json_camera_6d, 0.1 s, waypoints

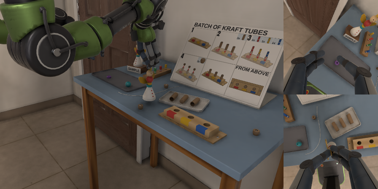R 27 -109 843, 20 82 54, 60 33 -72, 0, tips 0 -6 146, 12 7 146, -12 8 146. L -211 -189 1138, 35 58 73, 93 -10 -37, 30, tips 0 24 146, 12 -23 146, -12 -23 147. Base. Camera 1185, 2 -92 -39
{"right": {"position": [0.027, -0.109, 0.843], "rotation": [0.771, -0.471, 0.428, 0.604, 0.331, -0.725], "gripper": 0.000, "thumb": [0.000, -0.006, 0.146], "index": [0.012, 0.007, 0.146], "middle": [-0.012, 0.008, 0.146]}, "left": {"position": [-0.211, -0.189, 1.138], "rotation": [0.141, -0.809, 0.571, 0.925, -0.097, -0.366], "gripper": 0.030, "thumb": [0.000, 0.024, 0.146], "index": [0.012, -0.023, 0.146], "middle": [-0.012, -0.023, 0.147]}, "base": [0.000, 0.000, 0.000]}

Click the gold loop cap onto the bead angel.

{"right": {"position": [0.027, -0.105, 0.845], "rotation": [0.771, -0.469, 0.430, 0.605, 0.330, -0.724], "gripper": 0.000, "thumb": [0.000, 0.000, 0.143], "index": [0.012, 0.002, 0.144], "middle": [-0.012, 0.003, 0.144]}, "left": {"position": [-0.212, -0.189, 1.139], "rotation": [0.141, -0.808, 0.572, 0.924, -0.101, -0.369], "gripper": 0.029, "thumb": [0.000, 0.024, 0.146], "index": [0.012, -0.023, 0.146], "middle": [-0.012, -0.023, 0.146]}, "base": [0.000, 0.000, 0.000]}
